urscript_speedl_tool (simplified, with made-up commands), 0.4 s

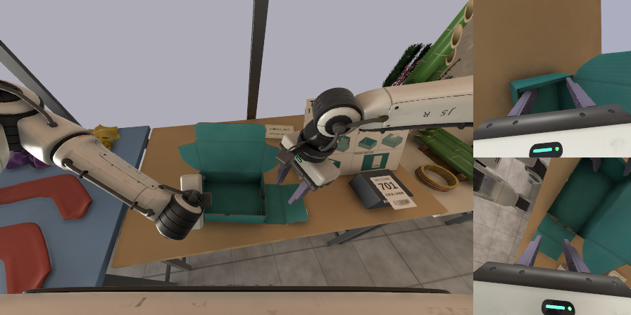R 143 406 221, -6 100 1, -40 -3 92, 57. L -119 484 262, -7 78 62, -4 -62 78, 73. Base. Head 0 50. Camera 541, 0 76 64, 100 0 0

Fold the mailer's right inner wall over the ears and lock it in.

right: speedl(in_tool([-0.130, -0.058, -0.015, -0.01, 0.03, -1.08]), a=5)
right: rq_move(142)
left: speedl(in_tool([0.000, 0.000, 0.000, 0.00, 0.00, 0.00]), a=5)
left: rq_move(116)
set_base([0.000, 0.000, 0.000])
set_head([0.00, 0.00])
